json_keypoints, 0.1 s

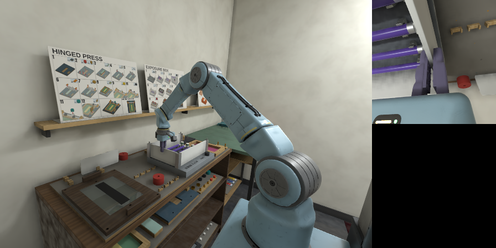R 630 -184 919, 0 0 -100, 0 100 0, 5. Base. Camera 61 453 1254, 54 -81 -21, -82 -57 6
{"arm": {"points": [630.5, -183.9, 1038.8, 630.2, -196.6, 918.9, 630.3, -171.8, 918.8]}, "base": [0.0, 0.0, 0.000]}

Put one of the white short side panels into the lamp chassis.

{"arm": {"points": [630.5, -183.9, 1037.8, 630.2, -201.6, 917.9, 630.3, -166.8, 917.8]}, "base": [0.0, -0.1, 0.000]}
